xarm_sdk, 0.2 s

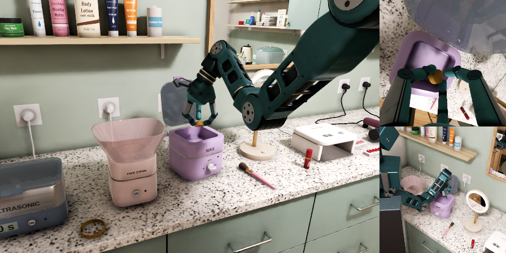R 469 -370 1039, 14 -31 -94, -59 -79 17, 25, tips 0 -25 152, 11 7 148, -21 12 152. Camera 168 508 1362, 33 -87 -35, -93 -36 2
arm.set_servo_cartesian([468.9, -369.9, 1039.3, 169.8, -17.2, -33.9])
arm.set_gripper_position(142)
arm.move_thumb(0.0, -24.5, 152.0)
arm.move_index(11.3, 6.5, 147.8)
arm.move_middle(-21.0, 12.1, 152.1)

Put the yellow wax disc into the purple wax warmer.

arm.set_servo_cartesian([469.6, -370.8, 1029.2, 169.7, -17.3, -33.8])
arm.set_gripper_position(57)
arm.move_thumb(0.0, -15.9, 148.9)
arm.move_index(12.0, 6.5, 148.5)
arm.move_middle(-10.6, 4.7, 147.2)
